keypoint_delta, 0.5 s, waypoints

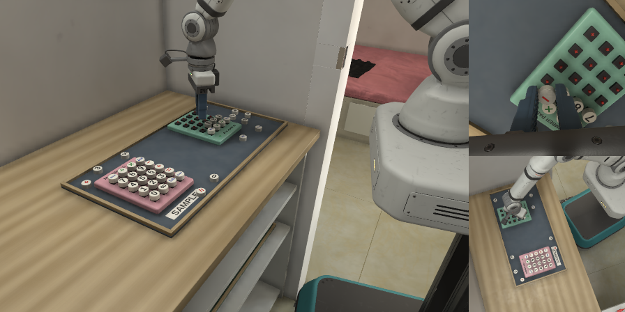R -72 400 895, 1 100 -1, -29 1 96, 19. Base. Camera 482, 2 51 86, 100 -4 0

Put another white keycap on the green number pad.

R498532500495500518505500482 B500500500
